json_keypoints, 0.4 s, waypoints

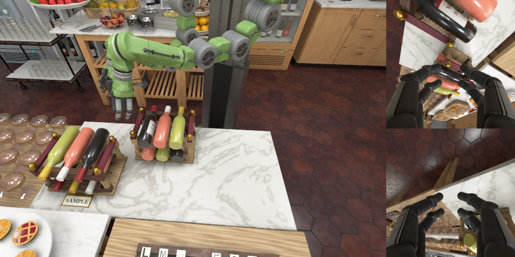R 495 -425 179, 35 -19 -92, 6 98 -18, 27, tips 18 -21 147, 18 21 147, -18 21 147, -18 -21 146. L 677 -121 306, 24 -17 -96, 57 82 0, 35, tips 18 25 147, 18 -25 147, -18 -25 147, -18 25 147. Base. Camera 1026 397 809, -60 -34 -73, -50 87 0
{"right": {"points": [452.6, -402.6, 288.5, 493.7, -448.4, 182.8, 496.5, -402.5, 174.4], "thumb": [18.0, -21.4, 146.7], "index": [18.4, 21.3, 146.7], "middle": [-18.4, 21.5, 146.6], "ring": [-18.4, -21.3, 146.5]}, "left": {"points": [647.6, -101.0, 420.3, 692.3, -98.4, 305.7, 661.4, -143.4, 305.6], "thumb": [18.4, 25.4, 146.6], "index": [18.4, -25.2, 146.6], "middle": [-18.4, -25.4, 146.6], "ring": [-18.4, 24.9, 146.6]}, "base": [0.0, 0.0, 0.000]}

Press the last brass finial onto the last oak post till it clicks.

{"done": true}
